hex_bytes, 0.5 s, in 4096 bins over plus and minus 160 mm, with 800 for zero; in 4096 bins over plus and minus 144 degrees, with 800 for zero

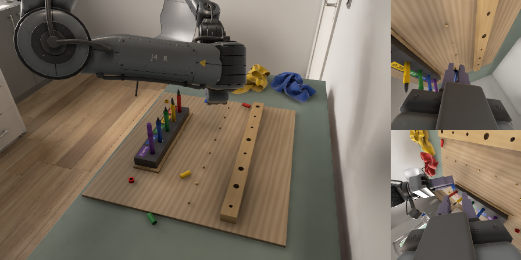R 45 412 734, -3 70 71, 3 71 -70, 29. L 48 487 837, 2 83 -56, 71 -40 -58, 13. Base. Camera 1426, -1 59 81, 100 1 0

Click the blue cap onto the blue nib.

8037FE805800800800B1D5F098C8187C47815C7FFF800800800
